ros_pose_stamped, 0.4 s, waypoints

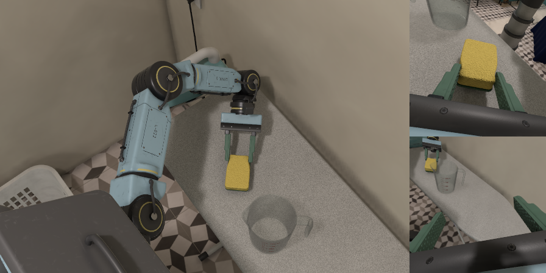R 391 -23 1207, 18 88 -45, 90 4 43, 110. L 194 536 930, 6 -87 -48, -100 -7 0, 54. Camera 296 -66 2163, -15 46 -87, 98 18 -7
right_pose: {position: {x: 0.3910, y: -0.0227, z: 1.2073}, orientation: {x: -0.504, y: -0.685, z: -0.478, w: 0.220}}
right_gripper: {position: 0.1100}
left_pose: {position: {x: 0.1937, y: 0.5357, z: 0.9296}, orientation: {x: 0.629, y: -0.588, z: 0.372, w: 0.346}}
left_gripper: {position: 0.0536}

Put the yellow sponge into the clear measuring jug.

right_pose: {position: {x: 0.3909, y: -0.0231, z: 1.2070}, orientation: {x: -0.504, y: -0.685, z: -0.478, w: 0.221}}
left_pose: {position: {x: 0.2373, y: 0.5161, z: 1.0141}, orientation: {x: 0.661, y: -0.644, z: 0.278, w: 0.265}}
left_gripper: {position: 0.0532}
